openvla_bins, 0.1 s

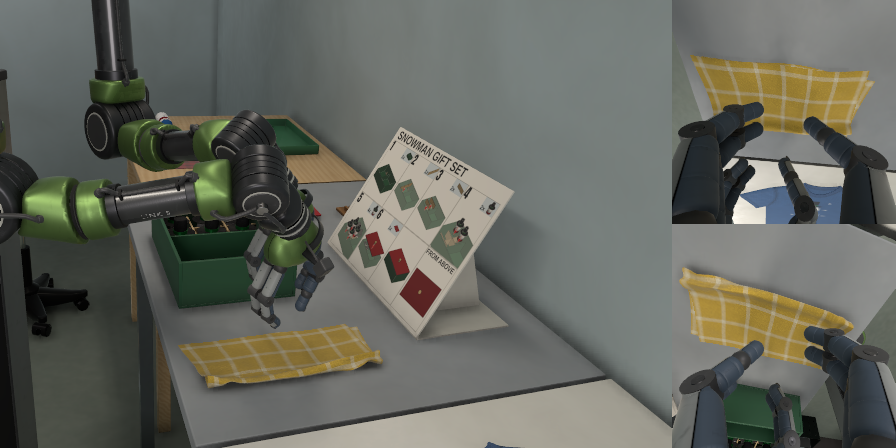R -75 126 1079, -13 88 46, -73 23 -64, 41, tips 0 -30 145, 12 29 146, -12 29 146. L -85 92 1157, -6 97 25, 93 -4 37, 41, tips 0 29 145, 12 -29 146, -12 -29 146. Base. Camera 636, 8 -93 -37

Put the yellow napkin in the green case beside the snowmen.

130 128 129 127 134 131 84 128 128 128 128 128 128 128 128 128 128 128 128 128 128 128 83 128 128 128 128 128 128 128 128 128 128 128 128
